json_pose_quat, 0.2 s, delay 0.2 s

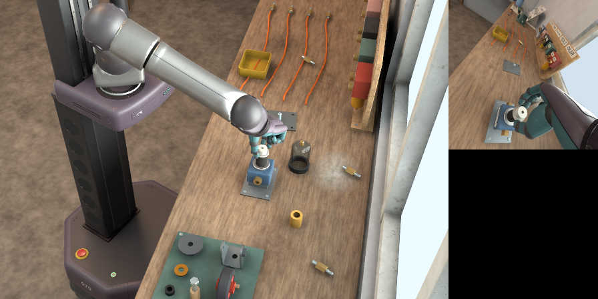R 528 13 130, 0 -1 -100, 0 100 -1, 32, tips 15 23 124, 24 70 125, 6 71 125, -10 41 64, -21 38 58. Base. Camera 1037 -911 1179, -39 58 -71, 82 57 1
{"arm": {"position": [0.528, 0.013, 0.130], "rotation": [0.001, -0.001, 1.000, -0.007], "gripper": 0.032, "thumb": [0.015, 0.023, 0.124], "index": [0.024, 0.070, 0.125], "middle": [0.006, 0.071, 0.125], "ring": [-0.010, 0.041, 0.064], "little": [-0.021, 0.038, 0.058]}, "base": [0.000, 0.000, 0.000]}

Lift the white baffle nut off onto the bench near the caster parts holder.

{"arm": {"position": [0.527, 0.013, 0.129], "rotation": [-0.001, 0.491, 0.871, -0.003], "ring": [-0.010, 0.040, 0.065], "little": [-0.021, 0.039, 0.059]}}
